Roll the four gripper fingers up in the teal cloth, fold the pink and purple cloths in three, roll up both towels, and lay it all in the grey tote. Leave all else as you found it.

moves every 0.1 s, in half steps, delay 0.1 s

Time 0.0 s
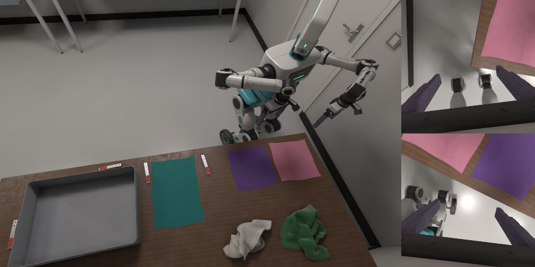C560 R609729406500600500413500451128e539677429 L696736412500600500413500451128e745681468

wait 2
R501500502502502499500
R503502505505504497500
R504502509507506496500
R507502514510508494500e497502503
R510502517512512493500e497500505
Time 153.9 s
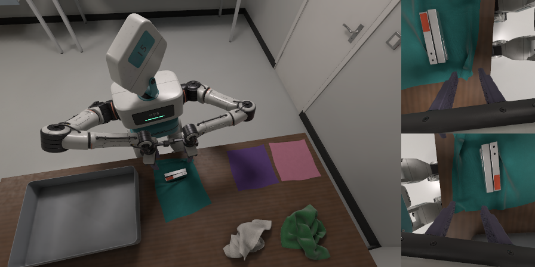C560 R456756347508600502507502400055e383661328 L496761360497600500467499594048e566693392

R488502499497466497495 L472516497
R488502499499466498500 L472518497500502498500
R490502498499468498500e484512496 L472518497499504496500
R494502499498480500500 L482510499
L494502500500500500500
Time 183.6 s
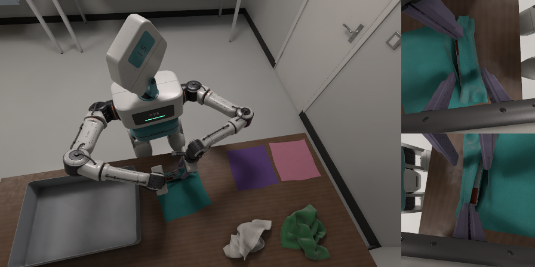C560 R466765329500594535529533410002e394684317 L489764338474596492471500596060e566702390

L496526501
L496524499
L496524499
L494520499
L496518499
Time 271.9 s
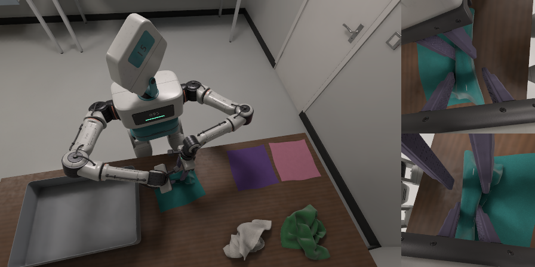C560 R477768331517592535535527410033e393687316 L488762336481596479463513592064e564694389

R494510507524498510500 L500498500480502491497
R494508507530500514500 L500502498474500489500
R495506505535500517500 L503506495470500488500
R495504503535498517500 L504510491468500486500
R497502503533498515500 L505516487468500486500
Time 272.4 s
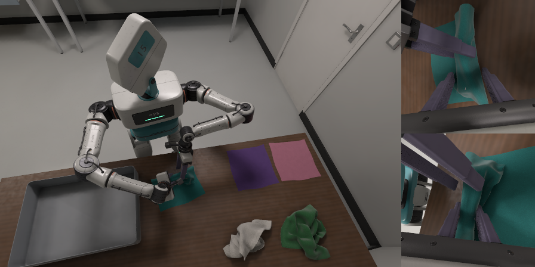C560 R477768331507581558531553421033e402696315 L488763335491589456467539586061e564693390

R499498504532500512500 L504518484470500488494
R500496502532500514500 L506516485472500489492
R498496501528498513500 L506514483474500489500
R497498503524498510500 L506514483478500490500
R497498505517498506500 L505510489487498495500
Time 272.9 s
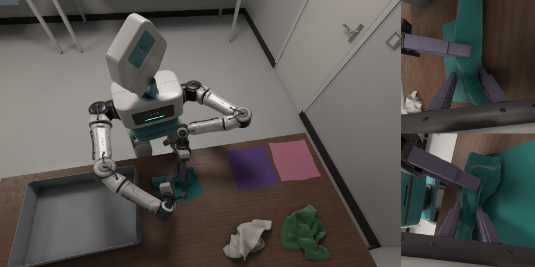C560 R477766330500565576524574437033e414707317 L489766331499576435472563573053e562699386

hold
hold
hold
hold
hold
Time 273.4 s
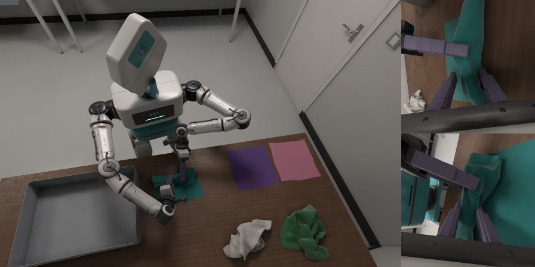C560 R477766329500563577523575438033e415708318 L489767331499575433472564572053e562699386

hold
hold
hold
hold
hold
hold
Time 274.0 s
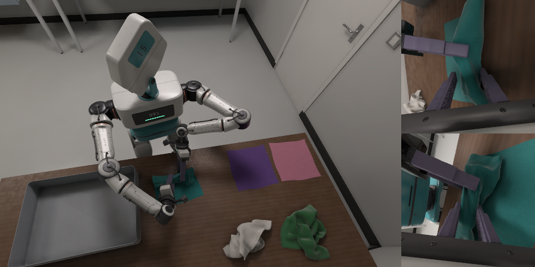C560 R477766329500563577523575438033e415708318 L489767331499575433472564572053e562699386

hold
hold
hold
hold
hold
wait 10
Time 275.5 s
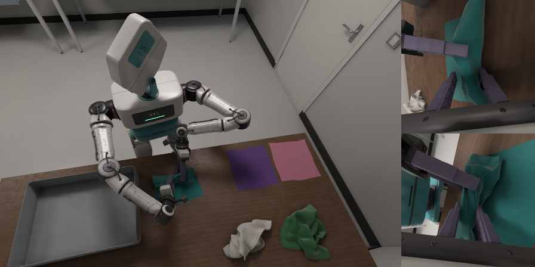C560 R477766329500563578523575439033e415708318 L489767331499575433472564572053e562699386

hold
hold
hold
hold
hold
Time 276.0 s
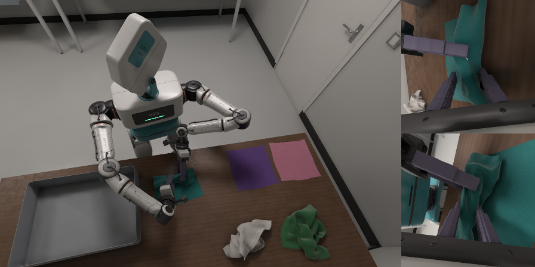C560 R477766329500563578523575439033e415708318 L489767331499575433472564572053e562700386

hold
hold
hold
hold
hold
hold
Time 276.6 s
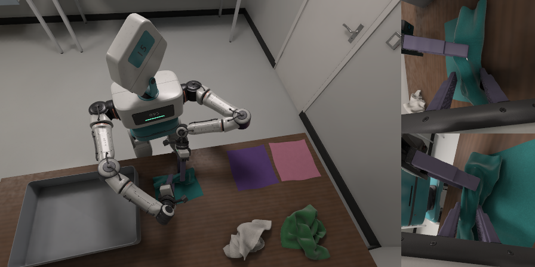C560 R477766329500563578523575439033e415708318 L489767331499575433472564572053e562700386

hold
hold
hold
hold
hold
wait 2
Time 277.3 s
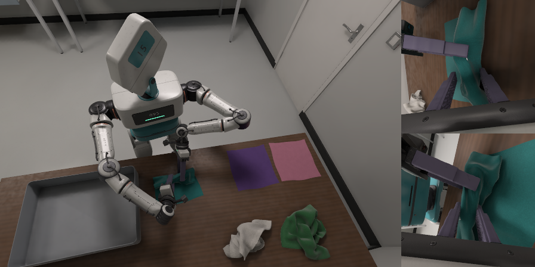C560 R477766329500563578523575439033e415708318 L489767331499575433472564572053e562700386

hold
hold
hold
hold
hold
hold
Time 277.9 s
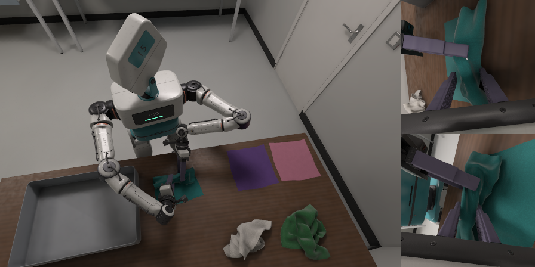C560 R477766329500563578523575439033e415708318 L489767331499575433472564572053e562700386

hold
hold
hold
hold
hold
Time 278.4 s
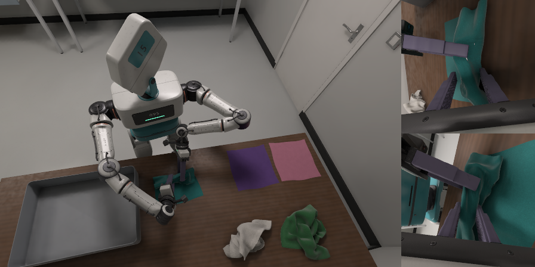C560 R477766329500563578523575439033e415708318 L489767331499575433472564572053e562700386

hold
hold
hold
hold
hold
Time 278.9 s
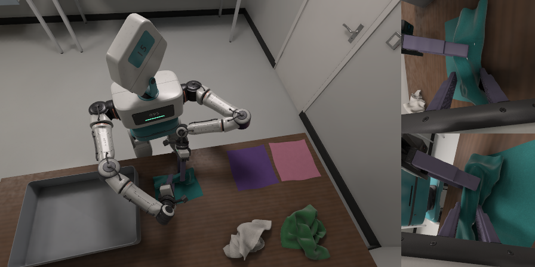C560 R477766329500563578523575439032e416708318 L489767331499575433472564572053e562700386

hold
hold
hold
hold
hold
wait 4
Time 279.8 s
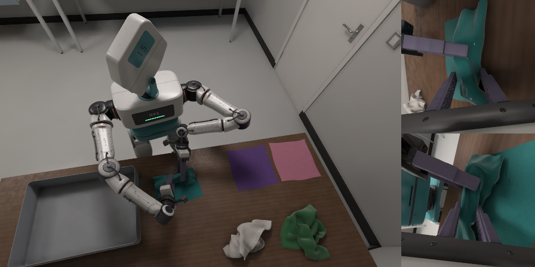C560 R477766329500563578523575439032e415708318 L489767331499575434472564572053e562700386

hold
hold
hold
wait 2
L504502493
hold
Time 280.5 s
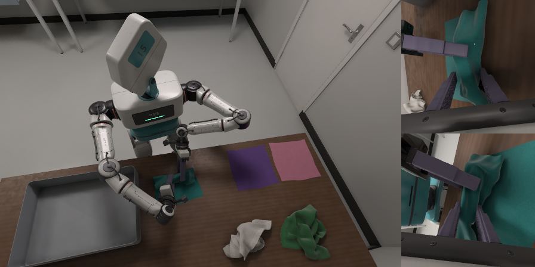C560 R477766329500563578523575439032e416708318 L489767331499575433472564572053e562700386

hold
hold
hold
hold
hold
hold
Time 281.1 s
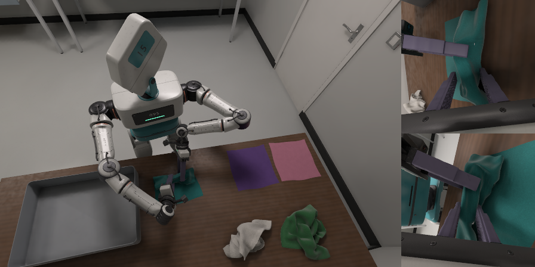C560 R477766329500563578523575439032e415708318 L489767331499575434472564572054e562700386

hold
hold
hold
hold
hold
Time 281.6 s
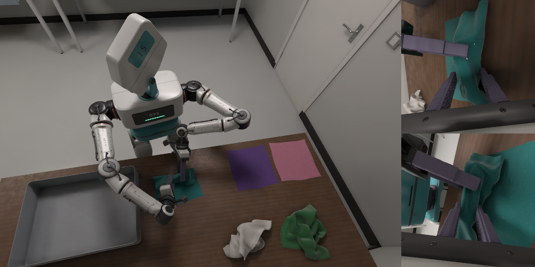C560 R477766329500563578523575439032e415708318 L489767331499575434472564572054e562700386

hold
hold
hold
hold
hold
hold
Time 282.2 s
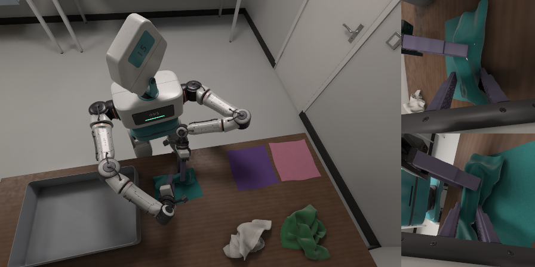C560 R477766330500563578524575439032e415708318 L489767331499575434472564572054e562700386

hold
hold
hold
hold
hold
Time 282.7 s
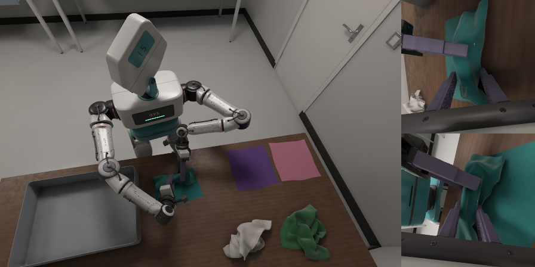C560 R477766330500563578523575439033e415708318 L489767331499575434472564572054e562700386

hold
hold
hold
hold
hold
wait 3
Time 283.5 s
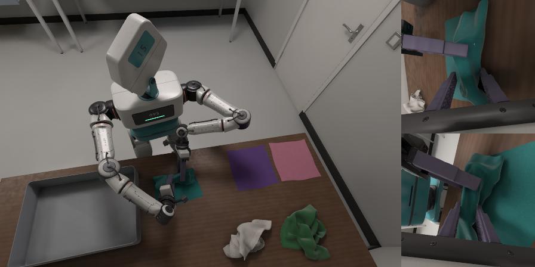C560 R477766329500563578524575439033e415708318 L489767331499575434472564572054e562700386

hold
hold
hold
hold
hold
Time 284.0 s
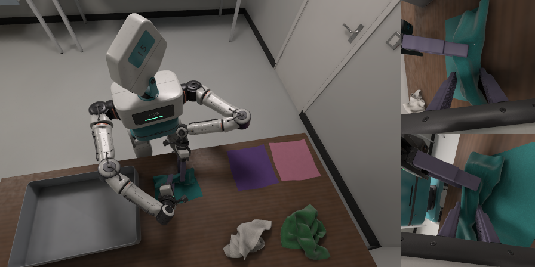C560 R477766330500563578524576439032e416708318 L489767331499575434472564572054e562700386

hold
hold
R499502506
hold
hold
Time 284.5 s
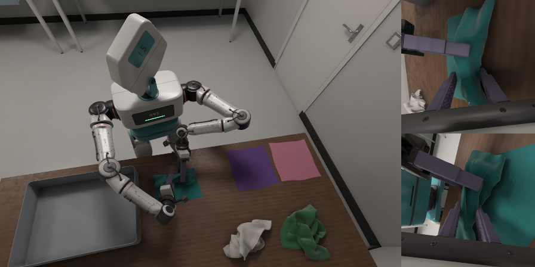C560 R477766330499562578524576440033e416709318 L490767330500574433472564571053e562700385

hold
hold
hold
hold
hold
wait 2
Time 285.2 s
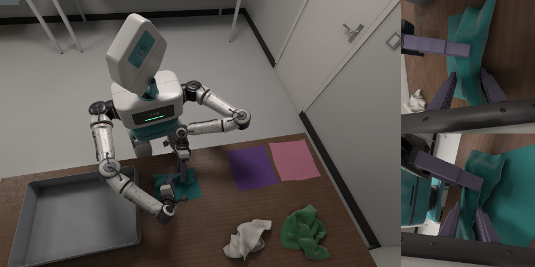C560 R477766330499562578524576440032e416709318 L490767330500575433472564571054e562700385

hold
hold
hold
hold
hold
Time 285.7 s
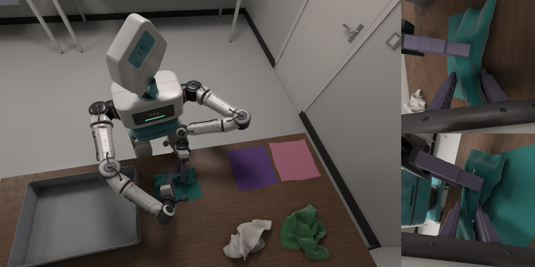C560 R477766330499562579524576440032e416709318 L490767330500574433472564571054e562700385

hold
hold
hold
hold
R501496496 L500500498500500500497
R502492492 L500500498500500500492e500492500
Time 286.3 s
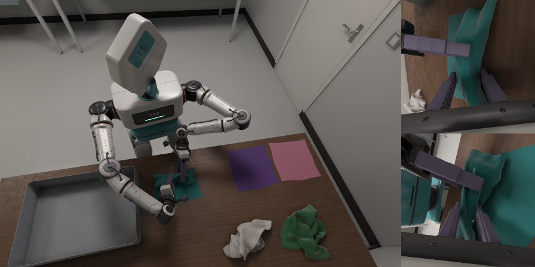C560 R477766330499562579524576440032e417709318 L490767330500575433472564571053e562700385

R504492493
R503492495
hold
hold
hold
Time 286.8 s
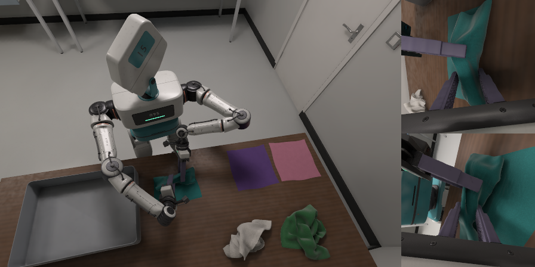C560 R477765329499562578524576440032e418709319 L490767330500574433472564571046e562699385

L500500500500500500494
hold
L500500500
hold
L500500500498500500490
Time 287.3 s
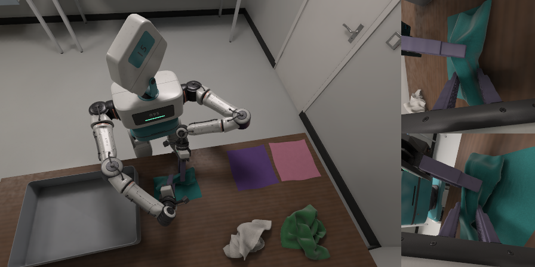C560 R477765329499562578524576440032e418709319 L490767330500575433472564572040e562699385

L500500500498500500490
hold
hold
L500504500502500500490
L500504500502500499490
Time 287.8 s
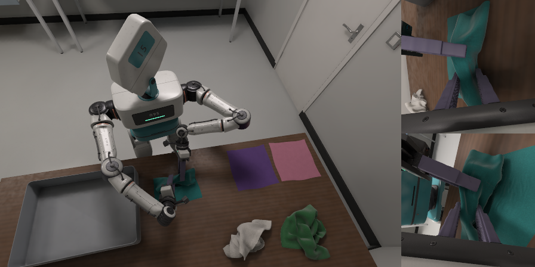C560 R477765329499562578523576440032e418709319 L490767330500574432472565571035e562699385

L500504500502500499490
hold
hold
hold
hold
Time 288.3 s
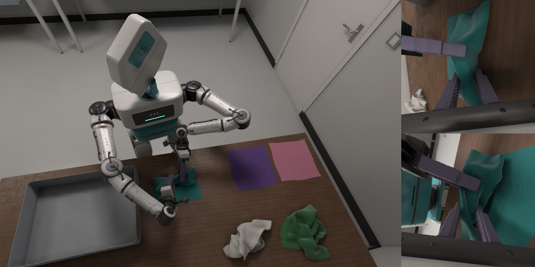C560 R477765329499562578523576440032e418709319 L490767330500574433472564571035e562699385

hold
hold
hold
hold
hold
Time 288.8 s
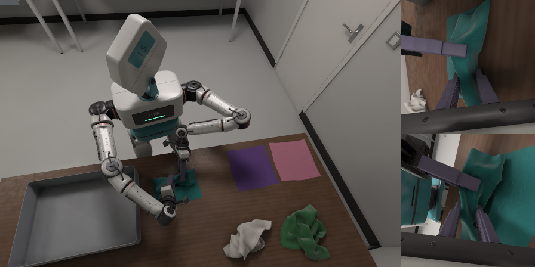C560 R477765329499562578523576440032e418709319 L490767330501574433472564571035e562699385

hold
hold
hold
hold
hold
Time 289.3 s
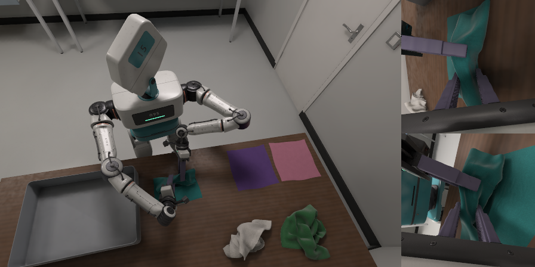C560 R477765329499562578523576440032e418709319 L490767330501574433472564571034e562699385

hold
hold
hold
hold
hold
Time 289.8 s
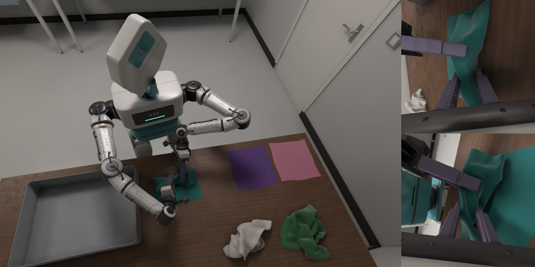C560 R477765329499562578523576440032e418709319 L490767330501574433472565571035e562699385

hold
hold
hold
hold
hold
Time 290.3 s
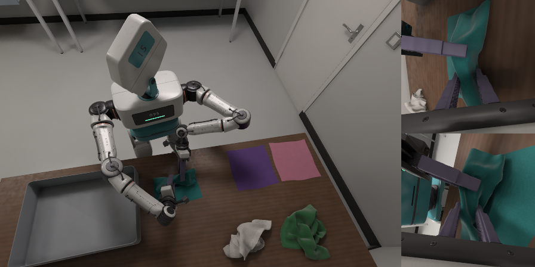C560 R477765329499562578523576440032e418709319 L490767330501574433472565571034e562699385

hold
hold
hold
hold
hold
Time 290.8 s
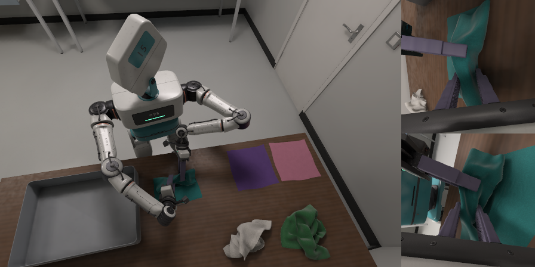C560 R477765329499562578523576440032e418709319 L490767330501574433472564571034e562699385

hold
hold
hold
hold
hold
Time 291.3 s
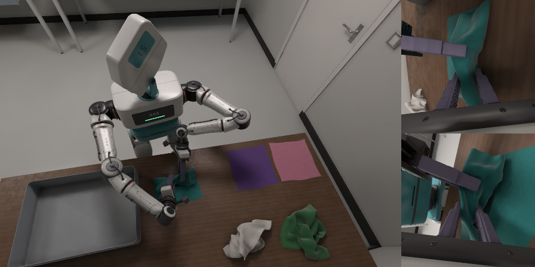C560 R477765329499562578523576440032e418709319 L490767330501574433472565571035e562699385

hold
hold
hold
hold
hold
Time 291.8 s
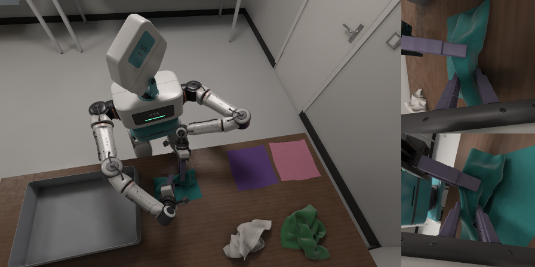C560 R477765329499562578523576440032e418709319 L490767330500574433472565571034e562699385

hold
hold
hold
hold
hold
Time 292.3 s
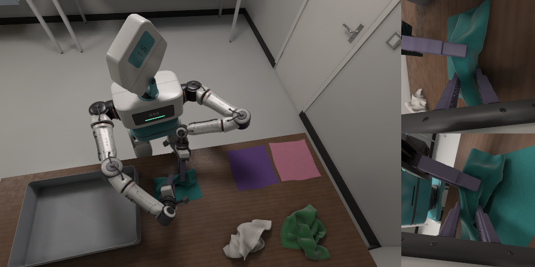C560 R477765329499562578523576440032e418709319 L490767330500574433472564571034e562699385

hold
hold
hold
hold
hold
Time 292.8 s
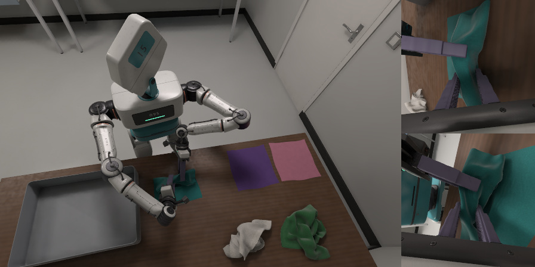C560 R477765329499562578523576440032e418709319 L490767330500574433472564571035e562699385

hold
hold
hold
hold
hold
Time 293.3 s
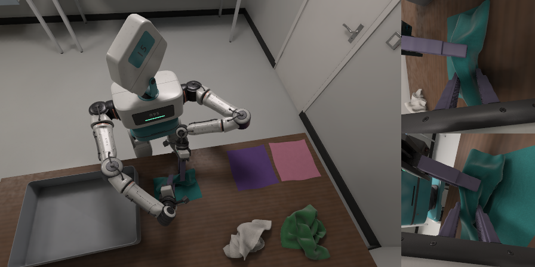C560 R477765329499562578523576440032e418709319 L490767330500574433472565571035e562699385

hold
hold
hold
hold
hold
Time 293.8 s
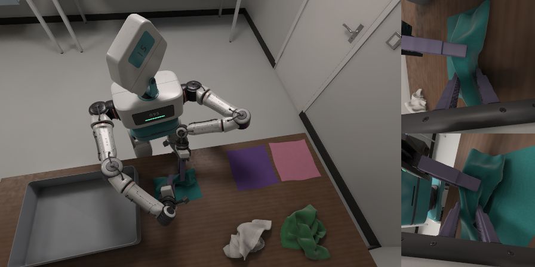C560 R477765329499562578523576440032e418709319 L490767330501574433472564571035e562699385

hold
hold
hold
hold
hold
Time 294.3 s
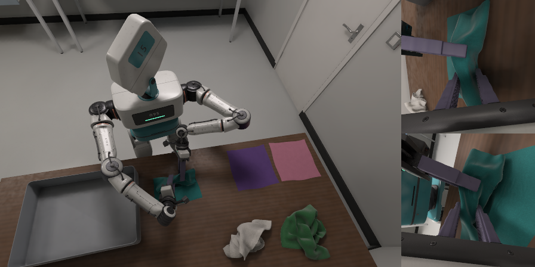C560 R477765329499562578523576440032e418709319 L490767330500574433472565571035e562699385

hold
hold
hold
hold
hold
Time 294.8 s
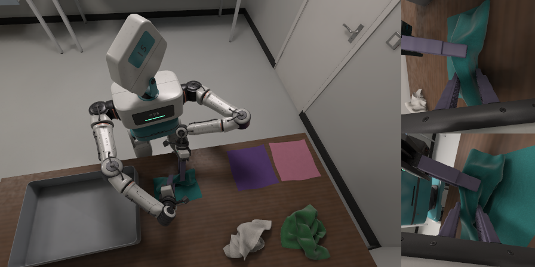C560 R477765329499562578523576440032e418709319 L490767330501574433472565571034e562699385

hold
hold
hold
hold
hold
